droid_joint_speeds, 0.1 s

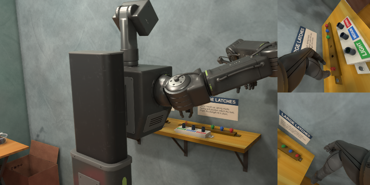R joints 124 55 -111 112 -101 69 -120, 535 -215 237, 0 0 -100, 100 0 0, 81, tips 13 -10 103, 18 89 104, 3 90 105, -11 90 102, -24 88 86. L joints 99 39 -115 106 56 -39 24, 560 95 58, 28 19 -94, -55 83 1, 12, tips 12 -22 105, 12 -56 106, 6 -37 60, -8 -35 53, -18 -32 49. Torso joints 629. Camera -734 -759 504, 72 66 -20, 67 -74 -3

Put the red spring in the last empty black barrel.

[0.00, 0.00, 0.00, 0.00, 0.00, 0.00, 0.00, 0.00, 0.000, 0.000, 0.000, 0.000, 0.000, 0.000, 0.000, 0.000, 0.000, 0.000, 0.000, 0.000, 0.000, 0.000, 0.000, -0.02, 0.00, 0.00, -0.03, -0.01, 0.02, -0.01, 0.85, 0.000, 0.000, 0.000, 0.000, 0.000, 0.000, 0.000, 0.000, 0.000, 0.000, 0.000, 0.000, 0.000, 0.000, 0.000, 0.000]
